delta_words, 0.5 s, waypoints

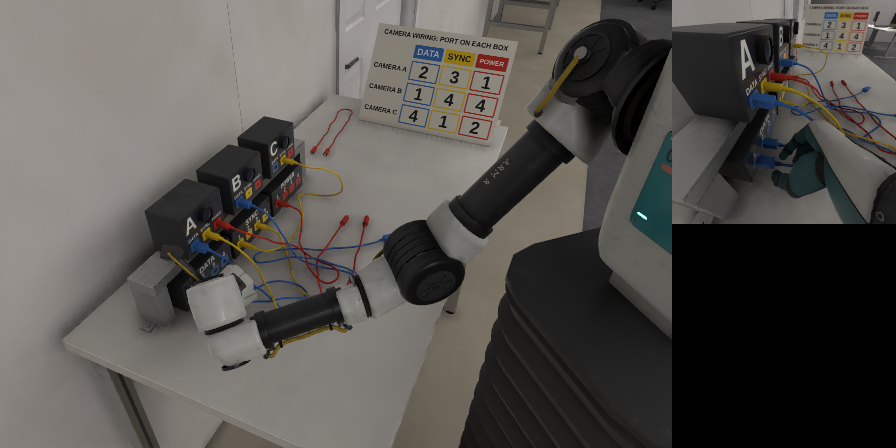R -229 690 650, -50 82 27, 49 1 87, 8, tips 15 30 125, 15 63 125, 6 44 74, -10 41 66, -21 39 60. Base. Camera 722, 0 62 79, 100 -1 0

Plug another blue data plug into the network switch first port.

R right 1 close 8t500505500i501495500m500500500r500500500l500500500
